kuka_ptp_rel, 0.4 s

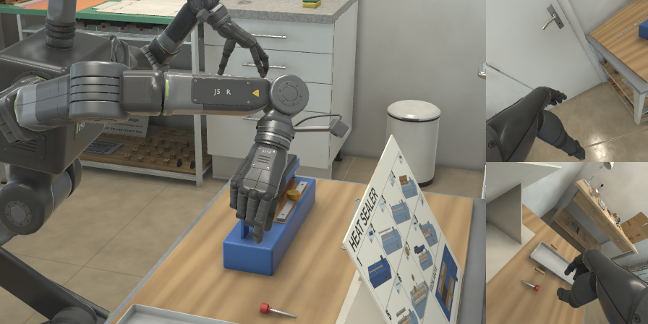R joints 128 39 -124 67 86 -106 116, 574 -429 175, -8 1 -100, -18 -98 0, 16, tips 15 25 124, 15 69 126, 7 43 74, -10 40 66, -22 39 59. L joints 16 69 35 125 76 -102 21, 386 427 195, 0 0 -100, -100 0 0, 96, tips 15 12 123, 21 -106 124, 4 -106 125, -13 -107 122, -28 -104 102. Torso joints 172. Base. Camera 736 -1506 753, -16 91 -39, 98 17 -1

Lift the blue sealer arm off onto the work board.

R: PTP_REL {A1 0.04, A2 0.02, A3 0.00, A4 0.05, A5 0.01, A6 -0.03, A7 0.01}
R: GRIP(67.6)
R: SET_thumb({thumb_x 0.1, thumb_y -30.5, thumb_z 0.3})
R: SET_index({index_x 6.2, index_y 31.6, index_z 0.7})
R: SET_middle({middle_x -1.4, middle_y 41.7, middle_z 50.5})
